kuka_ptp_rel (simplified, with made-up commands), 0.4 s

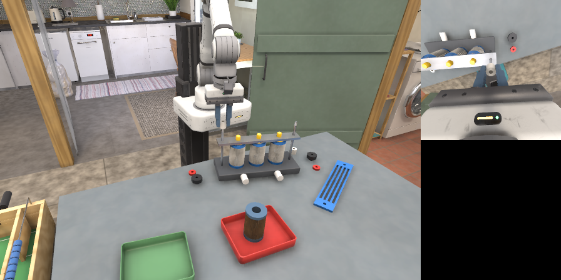R joints 22 20 99 0 62 -4, 534 -193 200, -1 0 -100, -31 -95 0, 21. Torso joints 494. Camera 1187 -577 583, -76 40 -51, 46 89 0

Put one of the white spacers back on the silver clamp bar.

PTP_REL {A1 0.00, A2 0.09, A3 0.19, A4 0.00, A5 -0.29, A6 0.00}
GRIP(0.0)
